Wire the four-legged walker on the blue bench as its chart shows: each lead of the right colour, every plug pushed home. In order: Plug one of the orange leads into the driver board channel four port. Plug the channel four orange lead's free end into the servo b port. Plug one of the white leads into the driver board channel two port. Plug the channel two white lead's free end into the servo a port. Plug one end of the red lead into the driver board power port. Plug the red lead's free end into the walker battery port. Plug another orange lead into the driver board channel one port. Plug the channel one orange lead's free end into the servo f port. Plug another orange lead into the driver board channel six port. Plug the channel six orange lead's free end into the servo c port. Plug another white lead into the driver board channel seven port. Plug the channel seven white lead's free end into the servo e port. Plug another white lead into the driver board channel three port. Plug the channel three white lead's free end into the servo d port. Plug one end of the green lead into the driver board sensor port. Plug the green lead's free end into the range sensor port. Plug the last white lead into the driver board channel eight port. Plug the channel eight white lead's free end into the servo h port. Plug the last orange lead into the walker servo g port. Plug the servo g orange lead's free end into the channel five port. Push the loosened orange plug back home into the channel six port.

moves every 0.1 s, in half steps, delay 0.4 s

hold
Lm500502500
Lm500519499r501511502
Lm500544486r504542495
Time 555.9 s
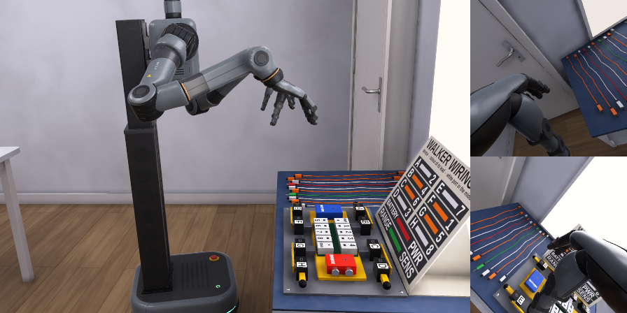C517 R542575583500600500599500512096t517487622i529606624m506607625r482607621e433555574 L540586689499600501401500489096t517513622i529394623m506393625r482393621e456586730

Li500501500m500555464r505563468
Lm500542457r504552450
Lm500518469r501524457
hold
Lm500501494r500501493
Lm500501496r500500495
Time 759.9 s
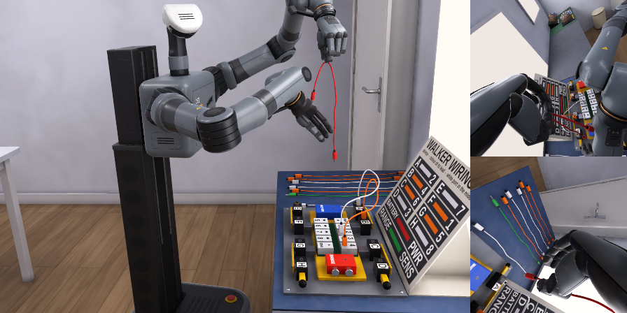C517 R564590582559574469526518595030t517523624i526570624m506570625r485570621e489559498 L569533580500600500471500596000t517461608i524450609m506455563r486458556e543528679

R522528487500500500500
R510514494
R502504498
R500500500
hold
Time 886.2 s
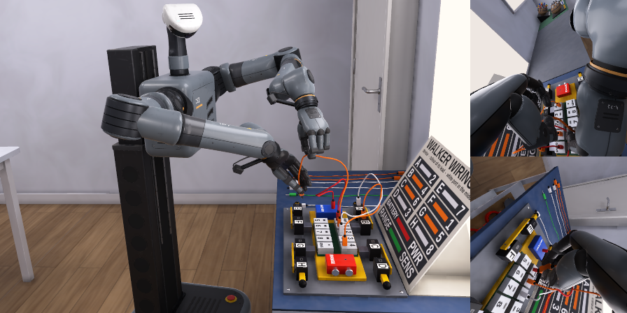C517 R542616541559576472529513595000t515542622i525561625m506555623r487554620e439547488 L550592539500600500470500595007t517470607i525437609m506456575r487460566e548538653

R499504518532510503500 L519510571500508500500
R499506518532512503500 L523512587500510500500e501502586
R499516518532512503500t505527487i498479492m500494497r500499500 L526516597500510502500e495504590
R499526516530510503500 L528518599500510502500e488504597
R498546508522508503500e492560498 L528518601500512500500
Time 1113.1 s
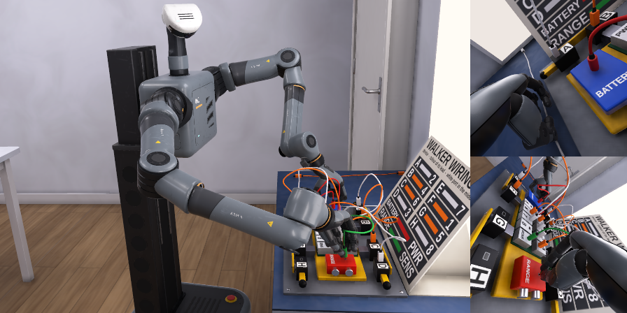C517 R560635489537593503545480587000t517539623i524551624m506558624r487550621e453583490 L574650592490599501401490510007t517470607i525438609m506457575r487460566e549540662

Rt503527487i499490495m500482489
hold
hold
Rt504529486i499488495m500481489
R502518500498500502500t505533483i499485493m500480488
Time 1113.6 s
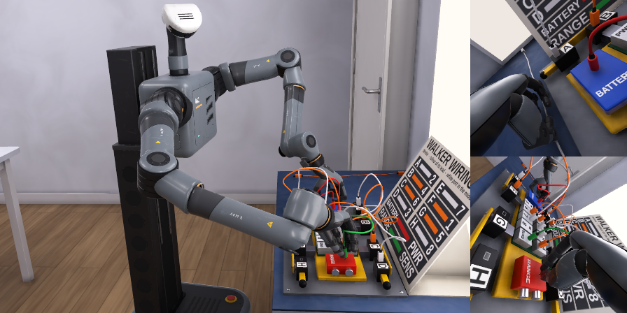C517 R560635489537593503545480587000t517539623i524551624m506558624r487550621e453583490 L574650592490599501401490510007t517470607i525438609m506457575r487460566e549540662

R502522502494500502500t505533482
R502522502492500504500t505533482m500479488
R500524500494500504500
R500526500496500504500m500478487
R500530498t506535480i498480489m500486495
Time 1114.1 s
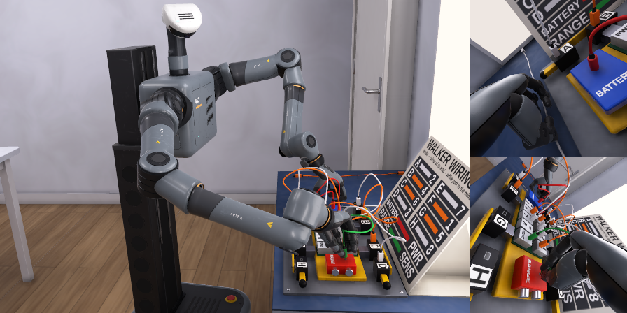C517 R560636489537593502545480587000t516540623i524551624m506558624r487550621e453583490 L574650592490599501401490510007t517470607i525438609m506457575r487460566e549540662

R500530498
R500530498
R502526502t508529483m500479490r500499500
R500526504t509529484m500479491
R500526504
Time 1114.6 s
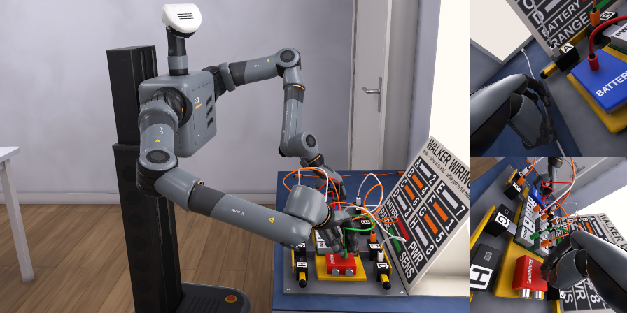C517 R560636490536593498546485588000t516541622i524551624m506560624r487550621e453582490 L574649592490600501401490510007t517470607i525438609m506457575r487460566e549540662

R500528504
R500530504
R500532504
hold
hold
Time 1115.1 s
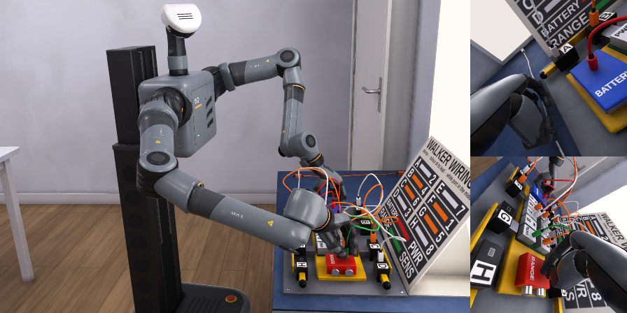C517 R560638489536593498546485587000t512547619i523544621m506566628r487549621e453583490 L574649592490600501401490510007t517470607i525438609m506457575r487460566e549540662

hold
R500522506
R500516506
R500512506
R500510506
R500508506
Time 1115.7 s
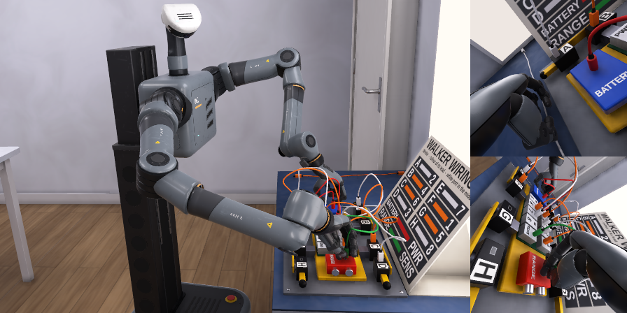C517 R560638489536593498546484587000t512549619i523541620m506567628r487549621e453583490 L574649591490600501401490510007t517470607i525438609m506457575r487460566e549540662

R500506506
R502504506
hold
R500504506
hold
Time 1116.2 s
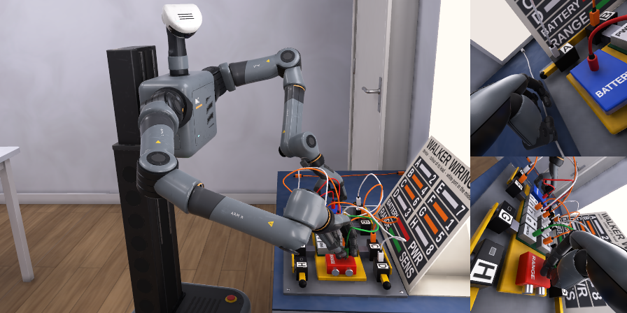C517 R560638489535594498546485587000t512548619i523541620m506567628r487549621e453582490 L574650591490599501401490510007t517470607i525438609m506457575r487460566e549540662

hold
R500500500500500500500
hold
hold
hold
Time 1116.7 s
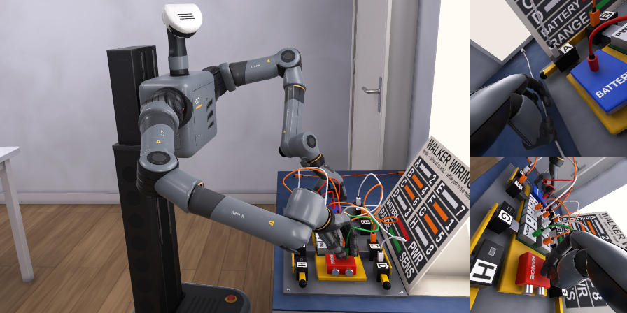C517 R560638489535594498546485587000t512548619i523541620m506567628r487549621e453582490 L574650591490599501401490510007t517470607i525438609m506457575r487460566e549540663

R500500500
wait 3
Rt509525485i499490494
Rt508517491i500497498m500481491r500504501
Rt504497500i501512503m500491494r499512501
Rt504480504i502523505m500499496r499515500
Rt505477505i502521504m500500497r499510499
Rt502480505i502521505m500499498r499508499
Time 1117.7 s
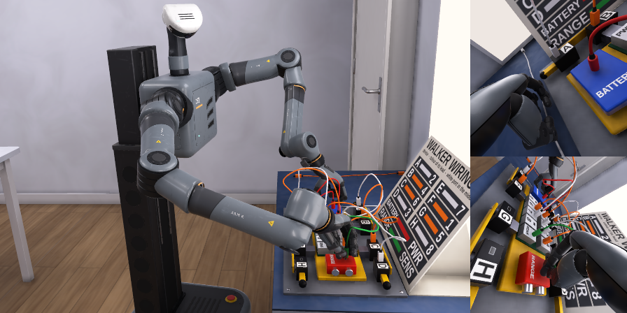C517 R560638488535594498546485587000t512549619i523541620m506567629r487549621e453582490 L574650591490599501401490510007t517470607i525438609m506457575r487460566e549540663

Rt502491501i501510501m500500498
Rt501497500i500503500m500500499
hold
hold
hold
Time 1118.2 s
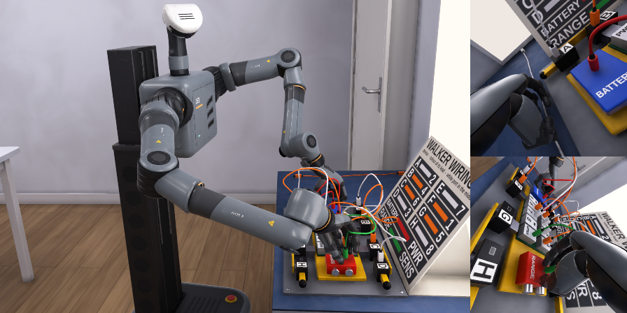C517 R560638488535594498546485587020t516529623i525564624m506567625r486564621e453582490 L574650591490599501401490510007t517470607i525438609m506457575r487460566e549540662

hold
hold
Rt500499501m500499501
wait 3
R502502502504500496500
R504502504508498492500
R506500504512498490500m500500499
R506498502514498487500
R506498500512498488500t501500500
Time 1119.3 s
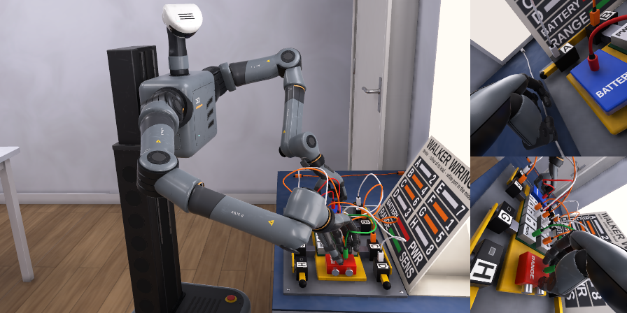C517 R560638488535594498546485587024t517527624i525567624m506567625r486567621e453582490 L574650591490599501401490510007t517470607i525438609m506457575r487460566e549540662

R504498498510500490500
Rt501500499
hold
R502500502
Rt499500500
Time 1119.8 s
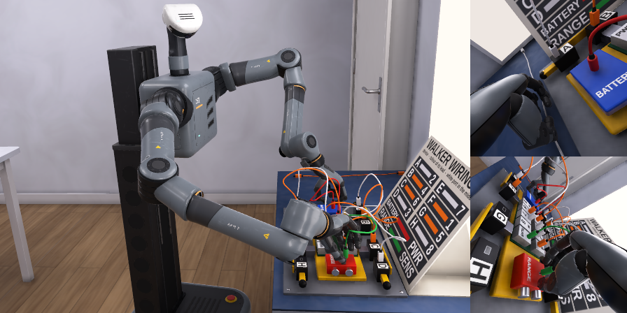C517 R562637489544589508543471586024t517526624i525567624m506567624r486567621e453586491 L574650591490599501401490510007t517470607i525438609m506457575r487460566e549540662

hold
hold
R500496498t500504500i500496500m500496500r500496500
R500494496500498498500
R500494496t500504500i500496500m500496500r500496500
Rt500504500i500496500m500496500r500496500
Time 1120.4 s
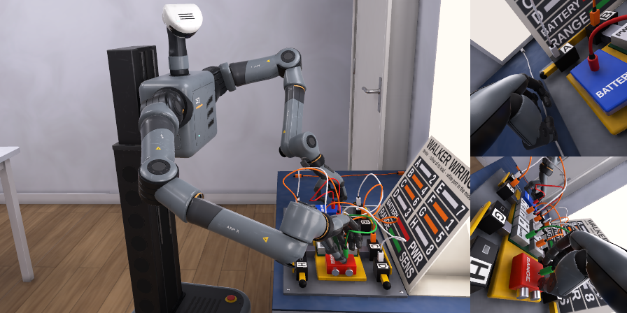C517 R562637489546588509542469585024t517526623i525567624m506567624r486567621e453587492 L574650591490599501401490510007t517470607i525438609m506457575r487460566e549540662

Ri500496500m500496500r500496500
Rt500504500i500496500m500496500r500496500
Rt500504500i500501500m500496500r500496500
Ri500501500m500496500r500496500
Rt500504500m500496500r500496500
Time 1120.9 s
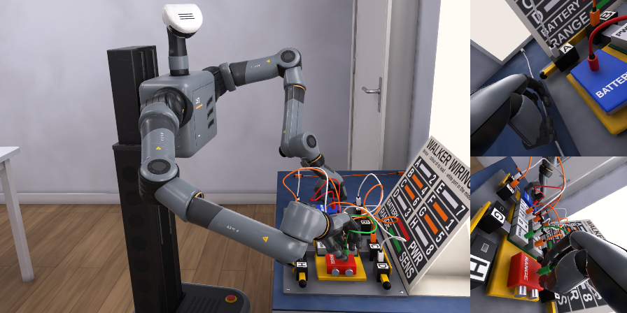C517 R562636488546588509541469586014t517531623i525562625m506561624r486561621e453587492 L574650591490599501401490510007t517470607i525438609m506457575r487460566e549540662

Rt500504500m500495500r500496500
Rt500504500m500495500r500496500
Rt501506498i500495499m500499499r500498500
Rt502518492i499488496m500497497
Rt504529485i498481492m500494495
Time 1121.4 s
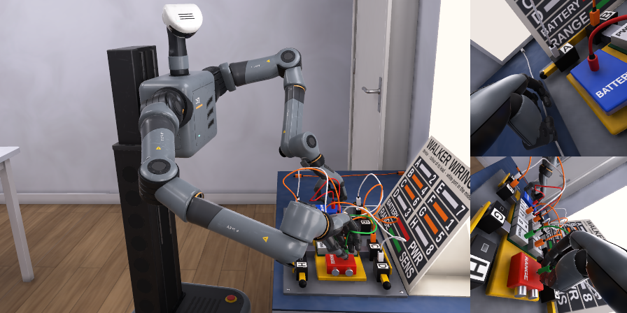C517 R562636488546588509541469586006t517536623i525562625m506556625r487555621e453587492 L574650591490599501401490510007t517470607i525438609m506457575r487460566e549540662

Rt503525488i499483493
Rt504523490i498482493m500495498
hold
Ri498481493r500499500
Rm500495498
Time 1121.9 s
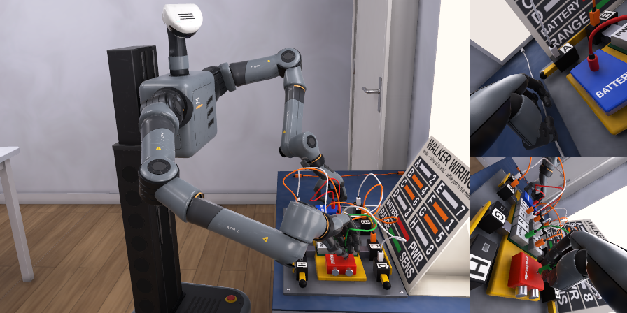C517 R562636488546588509542469586000t516541622i525561625m506552623r487553621e453587492 L574650591490599501401490510007t517470607i525438609m506457575r487460566e549540662

hold
hold
R502496500
hold
hold
Rt506524488i498480491
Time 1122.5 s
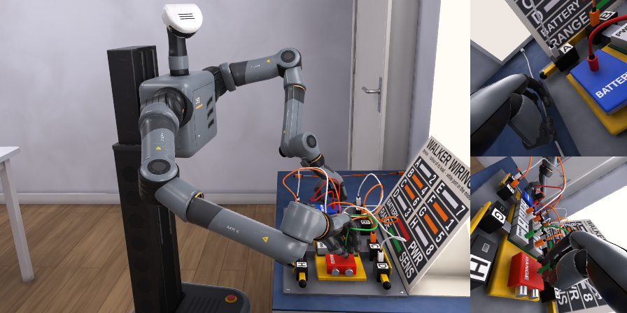C517 R562636488546588509542469586000t516541622i525561625m506552623r487552621e453587492 L574650591490599501401490510007t517470607i525438609m506457575r487460566e549540662

hold
R500502500t506525487i498479491m500494497
R500508500t505523489i498481492m500496497
R500512500t505522490m500496498
R500516498t506526488i498478491m500495498
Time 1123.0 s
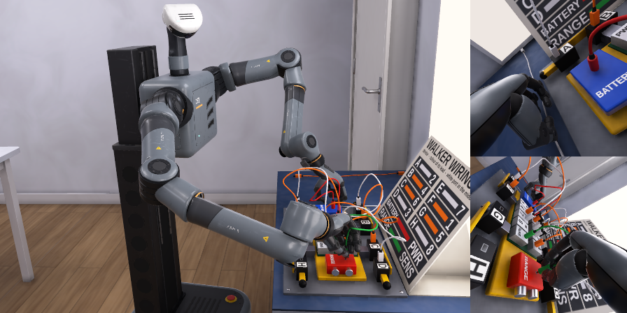C517 R562636488546588509542469586000t516541622i525561625m506552623r487552621e453587492 L574650591490599501401490510007t517470607i525438609m506457575r487460566e549540662

R500518498t507529485i498476490m500493497
R500518498t507532482i498474488m500492496
R500520498
R500520498i498472487m500491495r500499500
R500522498t508531483
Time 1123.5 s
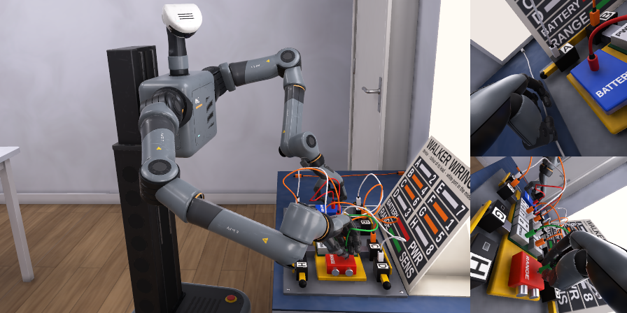C517 R562637488547588510541469586000t516542622i525561625m506552623r487552621e454588492 L574650592490599501401490510007t517470607i525438609m506457575r487460566e549540662

hold
R500522496
hold
hold
hold
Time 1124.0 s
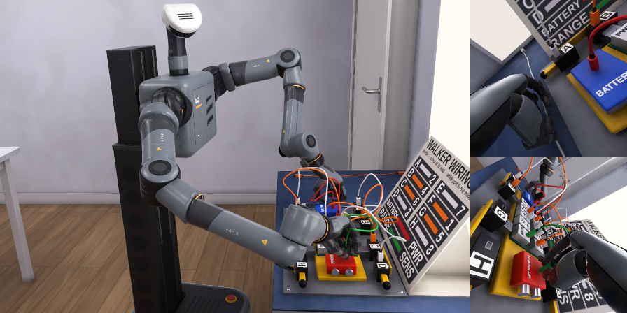C517 R562637488547588510541468585000t515543621i525562625m506552623r487551621e454588492 L574650592490600501401490510007t517470607i525438609m506457575r487460566e549540662

hold
Lt500499500i500502500
L502502502i500502499
Rt509530483i498471486m500492496 L502504504t501496499i500504498m500500499r500500499
L502506506t501500500i500501500m500499500r500500501
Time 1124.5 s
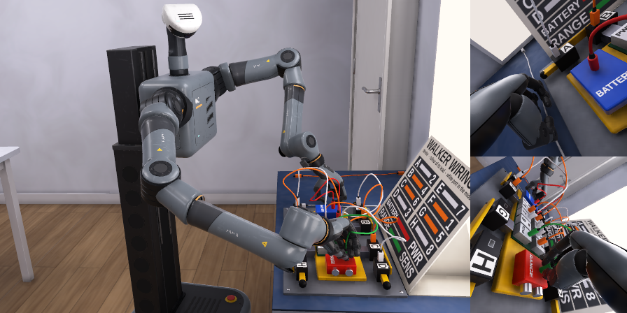C517 R562638488547588510541468585000t515543621i525562625m506552623r487551621e454589493 L574650592490599501401490510007t517470607i525438609m506457575r487460566e549540662

L502506508t501497499i500503499m500500499r500500499
L502506508t500501500i500499501m500500501r500500501
L502506508t499500501
L502508504t499500501i500498501
L502510500
L502512500
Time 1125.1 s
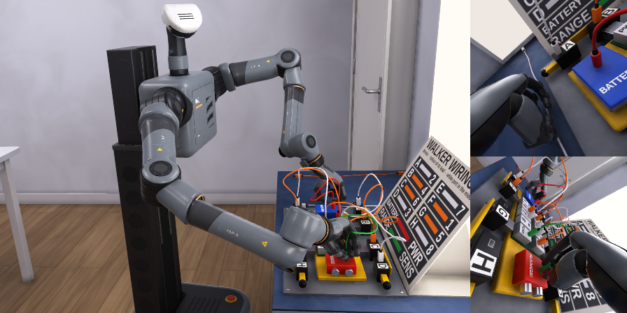C517 R562638488547588510541468585000t516543621i525562625m506552623r487551621e454589493 L574650593490599501401490510003t518468607i525441608m506456574r487460567e549541664

L500512500
L500510498
L502510498
L502510498
R502502498500500500500 L502502498
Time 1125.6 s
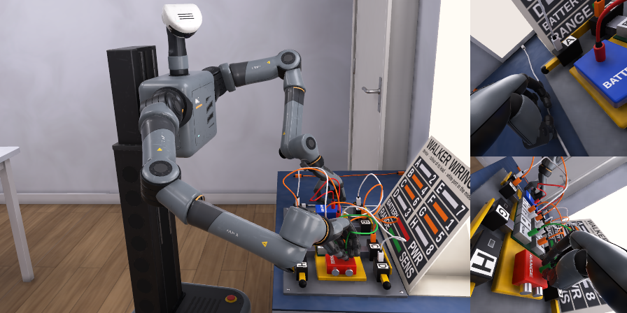C517 R562638488547588510541468585000t516543621i525562625m506552623r487551621e454589493 L574652594490599501401490510003t517468608i525440609m506456575r487460567e549542664

L502500500
Lt501500500
hold
Rt509530483i498470485
hold
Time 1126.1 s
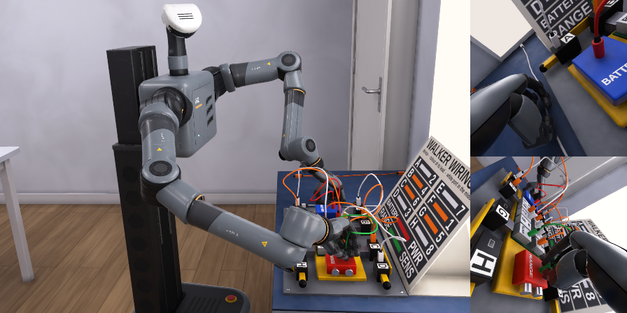C517 R562638488547588510541468585000t516543622i525562625m506552623r487551621e454589493 L574654594490600501401490510003t517468607i525440609m506456575r487460567e550544664

hold
L500502502
L500500504t500499500
L502500506500506500500
L502500506500514500500
L502502508500522500500
L504500508500532500500t500501500
